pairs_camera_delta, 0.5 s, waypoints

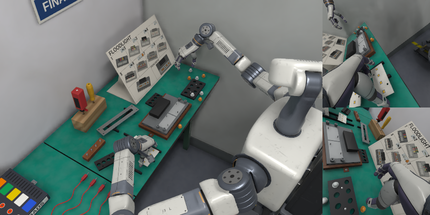R 131 -222 1495, 0 69 72, -97 17 -17, 63, tips 15 8 124, 24 86 125, 6 86 125, -10 40 66, -22 39 59. L -57 210 1239, 4 65 76, -54 66 -53, 72, tips 16 13 123, 15 -106 124, 6 -43 74, -10 -40 66, -21 -39 60. Base. Camera 1068, 0 -69 -72

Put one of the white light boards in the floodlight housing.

R: position x=+0 y=+0 z=+0 grip=+1 thumb thumb_x=+0 thumb_y=+0 thumb_z=+0 index index_x=+0 index_y=+0 index_z=+0 middle middle_x=+0 middle_y=+0 middle_z=+0 ring ring_x=+0 ring_y=+0 ring_z=+0 little little_x=+0 little_y=+0 little_z=+0 | L: position x=+8 y=-5 z=+12 rotation rx=-0.8 ry=-0.4 rz=+0.3 grip=+1 thumb thumb_x=+0 thumb_y=-1 thumb_z=+0 index index_x=+0 index_y=+0 index_z=+0 middle middle_x=+0 middle_y=+0 middle_z=-1 ring ring_x=+0 ring_y=+0 ring_z=-1 little little_x=+0 little_y=+0 little_z=+0
